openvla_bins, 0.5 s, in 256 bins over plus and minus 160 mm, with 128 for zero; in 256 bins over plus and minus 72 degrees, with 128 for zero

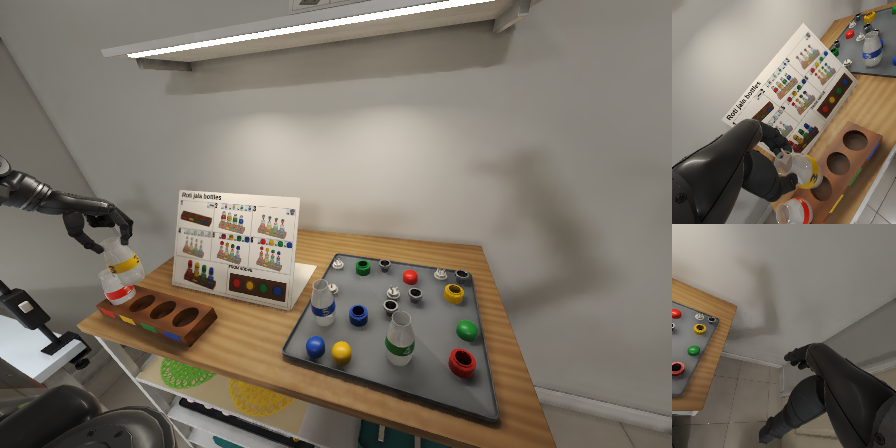R 381 9 133, 7 87 49, 63 -42 65, 96, tips 15 -12 123, 21 106 124, 4 106 125, -13 107 122, -28 104 102. L -515 44 554, 8 87 48, -65 42 -64, 29, tips 15 -24 124, 24 -68 126, 6 -69 125, -10 -43 56, -22 -41 51. Base. Camera 509, -7 -87 -49

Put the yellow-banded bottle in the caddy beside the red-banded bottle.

128 128 128 128 128 128 255 128 128 128 128 128 128 128 128 128 128 128 128 128 128 128 118 169 154 128 126 127 38 128 128 128 128 128 128 128 128 128 128 128 128 128 128 128 128 128 128
